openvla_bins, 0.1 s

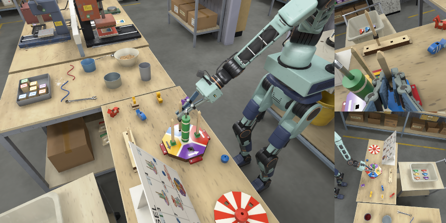R 59 6 888, -74 65 20, -36 -63 69, 9. Base. Camera 743, -3 -73 -68

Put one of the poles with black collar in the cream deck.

128 129 129 128 128 128 0 128 128 128
